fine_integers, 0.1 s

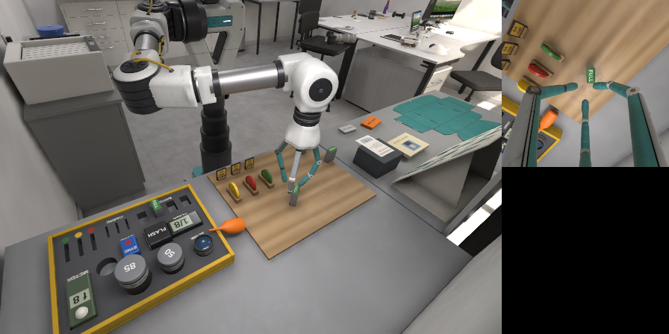R 619 -42 108, 0 0 -100, 98 21 0, 36, tips 0 -25 200, 21 12 200, -21 12 199. Base. Camera 979 -418 598, -63 41 -65, 51 86 5
61895,-4220,10774,-19782,-24374,31,3613,0,-2450,19969,2123,1222,19954,-2124,1201,19929,0,0,0

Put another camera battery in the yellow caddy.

61729,-1871,8777,-19377,-24673,-92,3673,0,-2472,19974,2157,1229,19942,-2165,1212,19938,-6,-14,1
